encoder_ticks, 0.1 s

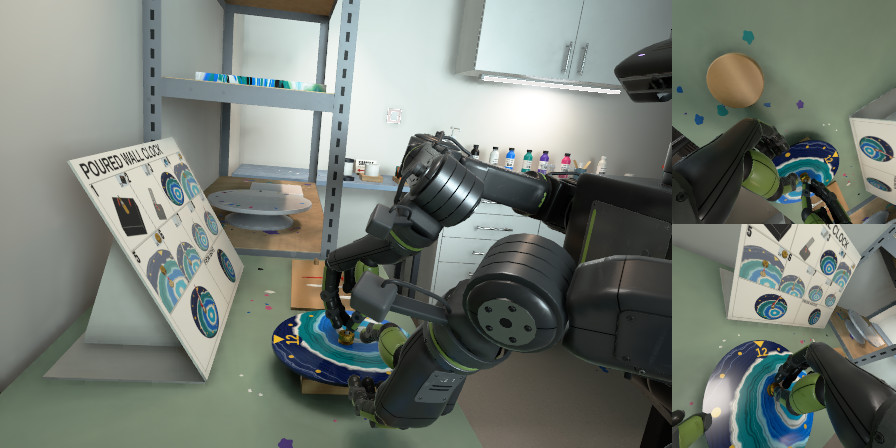R joints 102 -4 -93 78 71 -109 119, 500 50 913, 0 -1 -100, 73 -69 0, 3, tips 15 39 123, 23 57 125, 6 56 124, -10 40 64, -21 39 58. L joints 114 63 -114 107 -61 49 -48, 496 170 925, 24 -94 -25, -10 -28 95, 35, tips 15 -23 124, 21 -72 125, 4 -74 126, -12 -76 122, -27 -80 110. Torso joints 287. Base. Camera 589 604 1181, -11 -97 -24, -99 9 9
3213,2003,986,2931,2859,807,3407,3,15,39,123,23,57,125,6,56,124,-10,40,64,-21,39,58,3340,2767,746,3267,1359,2609,1498,35,15,-23,124,21,-72,125,4,-74,126,-12,-76,122,-27,-80,110,287,0,0,2048

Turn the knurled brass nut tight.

3217,2003,988,2930,2861,804,3406,0,16,39,123,23,57,125,6,56,124,-10,40,63,-21,39,57,3341,2767,746,3268,1359,2610,1498,35,15,-23,124,21,-72,125,4,-74,126,-12,-76,122,-27,-80,110,287,0,0,2048
